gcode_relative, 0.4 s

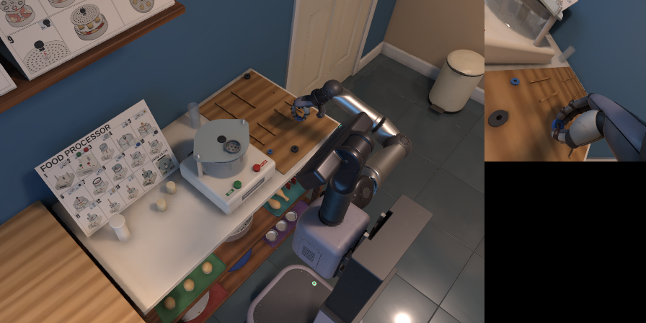R 437 -387 120, 0 0 -100, 97 26 0, 14, tips 12 25 105, 20 51 106, 5 52 105, -8 35 48. Base. Camera -144 554 1257, 41 -44 -80, -73 -69 0

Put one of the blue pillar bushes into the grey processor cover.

G91 G1 X6.4 Y88.9 Z40.7 A0.0 B0.0 C0.0 S0.2
